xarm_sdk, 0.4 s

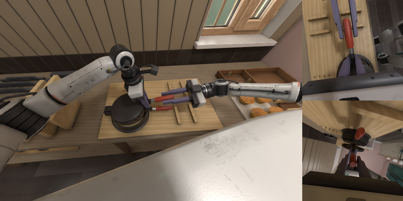R 395 -179 149, 24 95 -18, -97 23 -10, 34. L 415 -97 116, -6 -25 -97, -97 25 0, 18. Base. Head -19 54. Camera 139 -24 534, 56 -19 -81, -32 -95 0
right.set_servo_cartesian([394.5, -179.2, 149.1, -150.4, 78.1, -74.1])
right.set_gripper_position(226)
left.set_servo_cartesian([415.0, -97.1, 115.8, -179.9, -14.7, -104.5])
left.set_gripper_position(122)
base.move(0.0, 0.0, 0.0)
head.move(-18.9, 54.0)

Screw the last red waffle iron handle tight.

right.set_servo_cartesian([393.8, -179.4, 149.8, -101.9, 28.7, -20.1])
left.set_servo_cartesian([415.7, -95.8, 118.9, -179.8, -15.0, -104.6])
left.set_gripper_position(0)
